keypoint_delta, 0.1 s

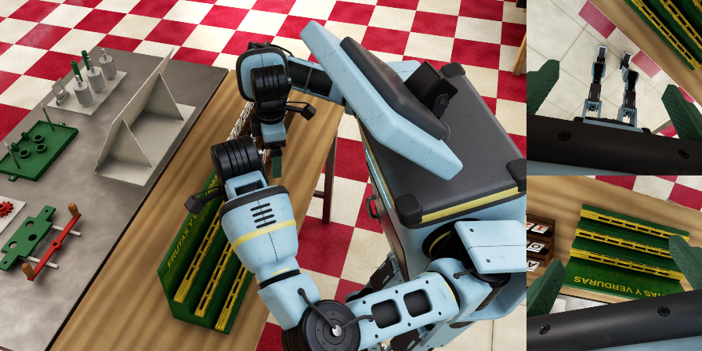R -16 859 870, 0 100 0, 16 0 -99, 110. L -72 816 606, 0 100 1, -16 -1 99, 110. Base. Camera 1253, -3 73 68, 100 4 0

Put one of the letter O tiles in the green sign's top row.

R501500502499500499499499499 L501499502499501500499501500 B500499500
